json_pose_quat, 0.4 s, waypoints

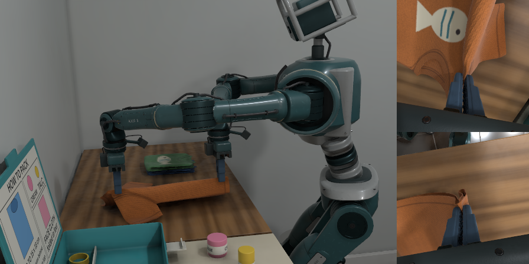R 305 170 89, -4 6 -100, -48 88 7, 3. L 584 325 88, 1 0 -100, -48 88 -1, 4. Base. Camera -26 1484 579, 28 -93 -24, -96 -28 -3
{"right": {"position": [0.305, 0.170, 0.089], "rotation": [0.014, 0.246, -0.969, -0.034], "gripper": 0.003}, "left": {"position": [0.584, 0.325, 0.088], "rotation": [0.006, -0.248, 0.969, -0.003], "gripper": 0.004}, "base": [0.000, 0.000, 0.000]}

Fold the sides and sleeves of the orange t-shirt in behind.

{"right": {"position": [0.291, 0.179, 0.118], "rotation": [0.015, 0.245, -0.969, -0.037], "gripper": 0.001}, "left": {"position": [0.570, 0.333, 0.118], "rotation": [0.004, -0.246, 0.969, -0.003], "gripper": 0.001}}
